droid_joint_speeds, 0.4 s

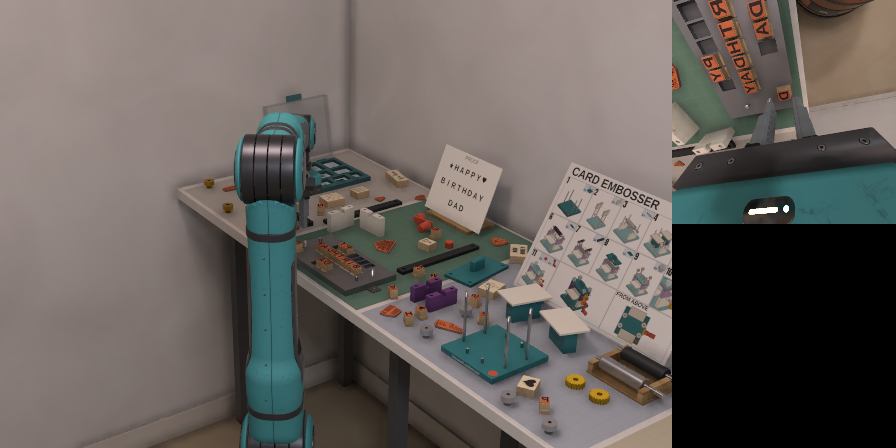R joints -32 -7 115 0 72 -38, 495 266 887, 0 0 -100, -94 35 0, 24. Camera -1311 -1061 1904, 75 51 -41, 56 -83 0

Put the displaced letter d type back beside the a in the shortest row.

[-0.01, 0.04, 0.10, 0.00, -0.14, 0.01, 0.78]
